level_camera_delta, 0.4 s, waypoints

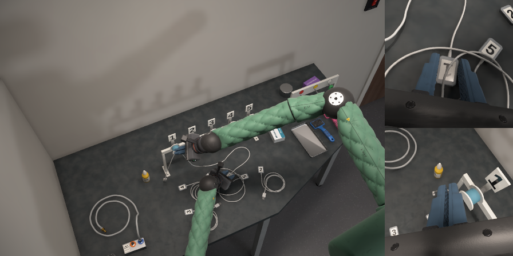R -121 1540 946, -72 67 21, -3 -33 94, 3. L 119 1845 991, 51 64 58, 75 0 -66, 27. Camera 1860, -3 82 57, 100 4 0

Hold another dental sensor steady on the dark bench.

R486511490501498499503 L500501500500500500494
